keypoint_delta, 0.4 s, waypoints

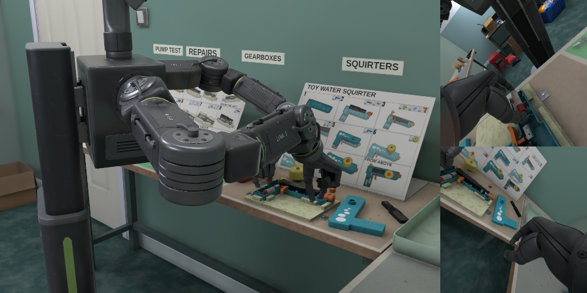R 208 385 911, 0 100 0, 80 0 60, 6, tips 12 26 104, 13 53 105, 6 36 62, -9 34 55, -18 33 50. L 122 471 1218, 0 100 0, 68 0 73, 29, tips 12 -10 105, 13 -67 105, 6 -37 53, -8 -36 47, -18 -35 42. Base. Camera 1323, 0 29 96, 100 1 0

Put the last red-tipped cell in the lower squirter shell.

R500500500504500504497500498t500499500i500500500m500500499r500500500l500500500 L500504500490500489510500511t501487498i501513498m500500500r500500500l500501501 B500500500
